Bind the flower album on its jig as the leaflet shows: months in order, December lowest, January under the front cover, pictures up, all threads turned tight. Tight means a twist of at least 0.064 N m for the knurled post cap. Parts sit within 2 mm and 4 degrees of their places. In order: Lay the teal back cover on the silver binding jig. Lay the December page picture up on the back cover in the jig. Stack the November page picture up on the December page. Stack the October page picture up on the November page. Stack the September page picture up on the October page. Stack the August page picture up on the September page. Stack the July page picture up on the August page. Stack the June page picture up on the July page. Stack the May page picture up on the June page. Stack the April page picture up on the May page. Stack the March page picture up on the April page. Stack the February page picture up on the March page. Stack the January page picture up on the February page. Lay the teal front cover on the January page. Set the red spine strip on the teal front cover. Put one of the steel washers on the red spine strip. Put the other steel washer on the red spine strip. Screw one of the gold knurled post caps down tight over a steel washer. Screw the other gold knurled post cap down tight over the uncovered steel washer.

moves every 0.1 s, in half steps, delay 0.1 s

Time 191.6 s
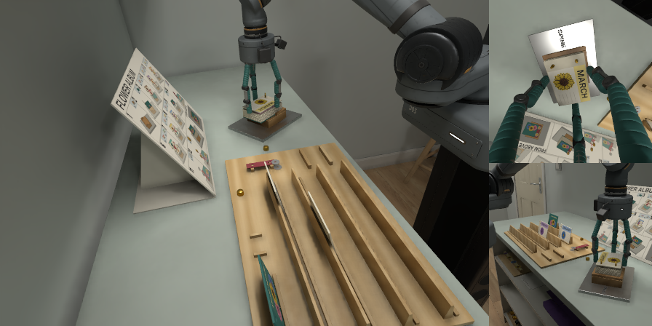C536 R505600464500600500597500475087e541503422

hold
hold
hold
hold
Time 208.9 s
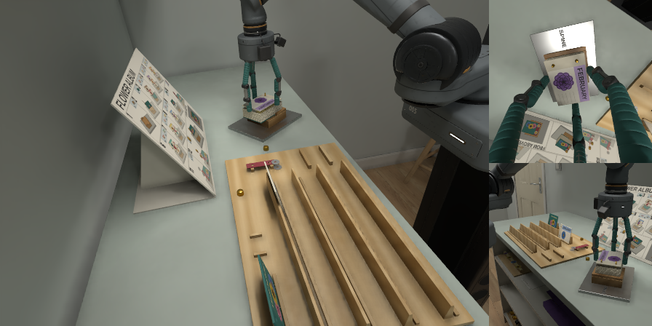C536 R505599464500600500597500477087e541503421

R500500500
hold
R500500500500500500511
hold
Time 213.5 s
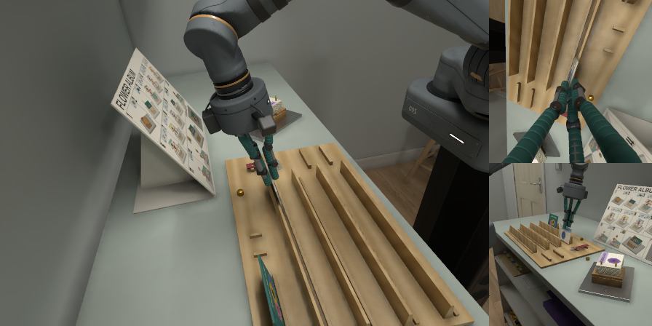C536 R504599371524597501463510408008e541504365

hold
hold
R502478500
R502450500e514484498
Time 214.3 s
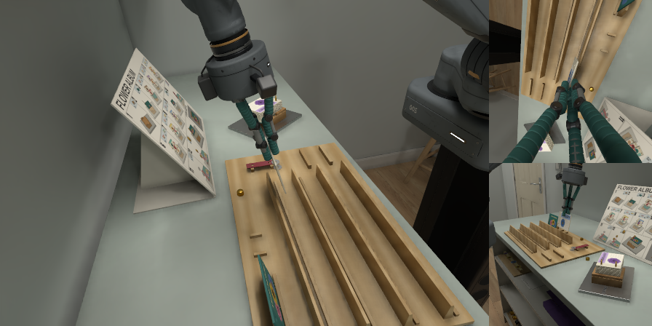C536 R505581371524597500460510409007e545498365

R563484580483578476500
R570500585482584474500
R572508585482586474500
R570508585485586476500
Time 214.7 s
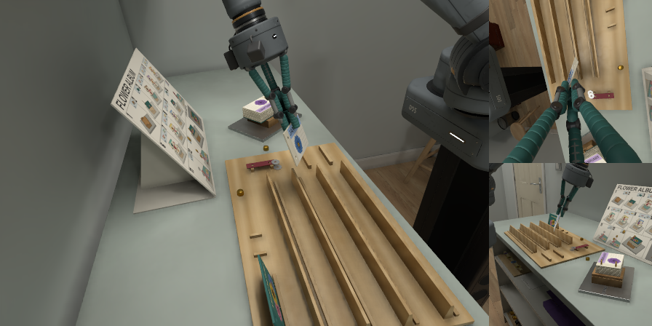C536 R521578391531589467413512452007e548494387

R568508588485586476500e532512601
R566510586485586476500e538518600
R561528579485578476500
R552548568487566480500
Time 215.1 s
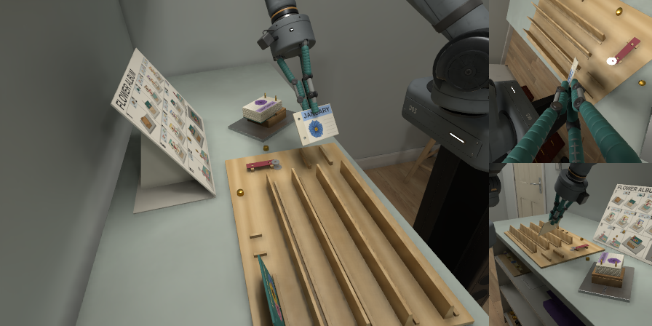C536 R534580407518580443403524504007e554496404

R530568542494540489500
R510578517499514496500
R500566500
R498544498504498499510
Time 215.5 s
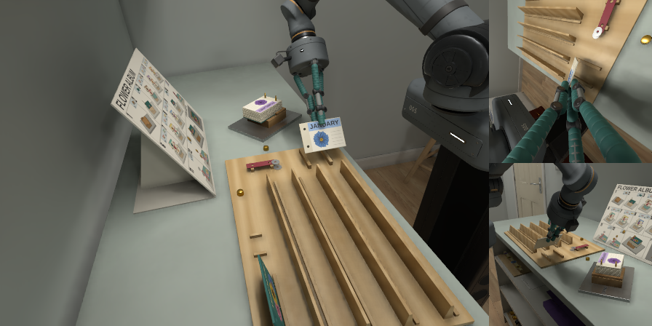C536 R540595414509575435409533526007e558504419

R500522502504500501507
hold
hold
R498500500500500500507
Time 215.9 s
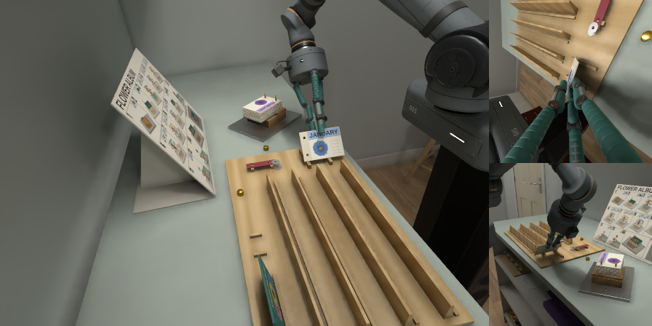C536 R540599414508577436409532526014e557507420

R496510513
R496522527500500500512
R496532531
R496536529500500500506
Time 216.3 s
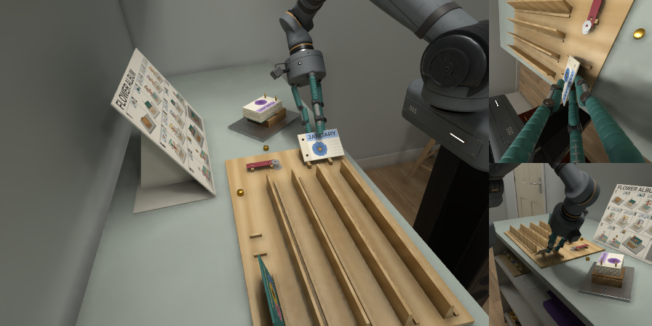C536 R539603418509576436409532526027e556509423

R496530529
R496518531502500500515
R497490525e501502506
R498466514504502501520
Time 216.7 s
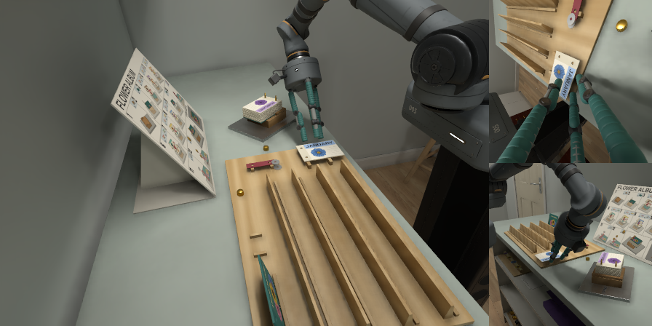C536 R538608424509576436409533526040e553515429

R500464502512508500500
R503476490520514497516
R507492477530520496500
R508500471538526495520
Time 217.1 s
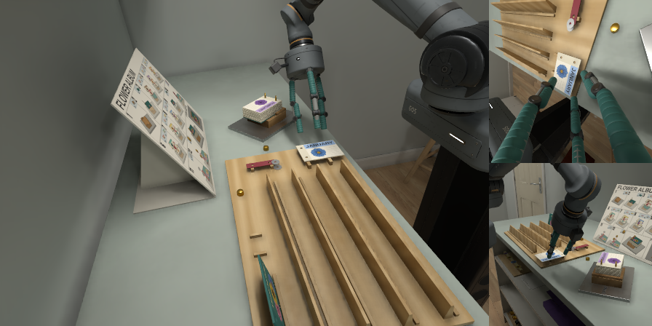C536 R538602424505583445412530537063e557509423

R510502468542530494500e550434405
R510502470544530494516e542428406
R510504470544530494500e536436408
R508502471542530494517e533448413
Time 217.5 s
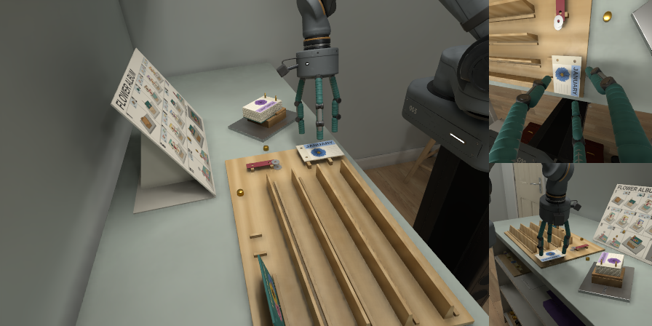C536 R540602417500596473424518563086e567495403

R509502475538528497500
R507504479534522495500
R504512487520514497500
R499518496
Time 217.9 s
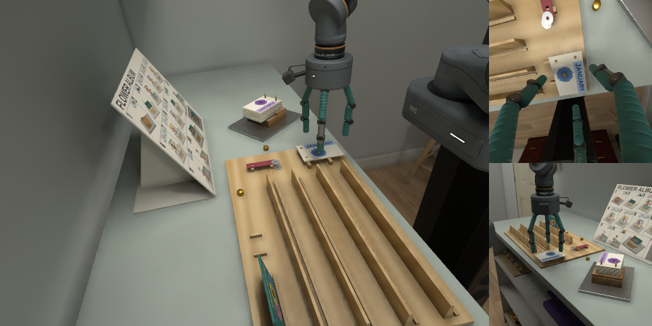C536 R542603412500600499438501578100e574487386

R500514502
hold
hold
hold
